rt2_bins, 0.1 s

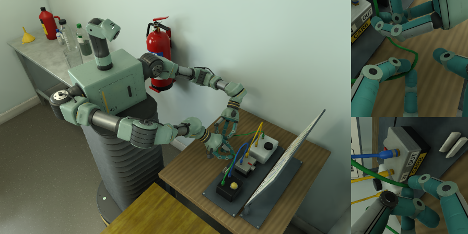R 515 312 875, 63 48 -61, -71 6 -70, 14, tips 0 28 103, 9 1 145, -9 1 145. L 422 356 884, 33 -69 -64, -42 -72 56, 25, tips 0 45 147, 8 -2 145, -8 -2 145. Base. Camera 1003 -361 1890, -58 43 -69, 63 78 -4

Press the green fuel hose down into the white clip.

0 127 123 129 132 132 120 255 128 128 128 128 128 128 128 128 128 129 128 128 128 128 130 237 128 128 128 128 128 128 128 128 128 128 128 128
